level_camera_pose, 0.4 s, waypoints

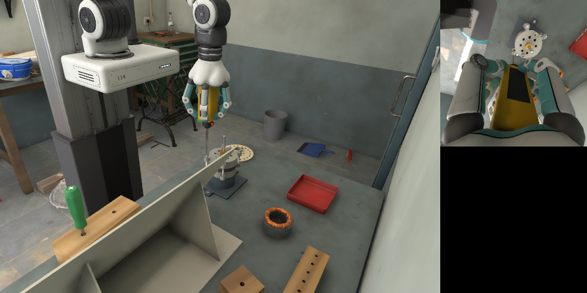R -21 305 716, -1 100 1, 45 2 -89, 40, tips 0 -32 145, 25 -7 145, 14 20 144, -16 22 146, -29 -11 145. Base. Camera 1408, 2 50 87, 100 -4 0
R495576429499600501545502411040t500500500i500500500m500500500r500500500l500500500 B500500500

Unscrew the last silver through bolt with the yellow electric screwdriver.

R495577429500600500545500411026t500529484i465511474m480471476r523469473l536514475
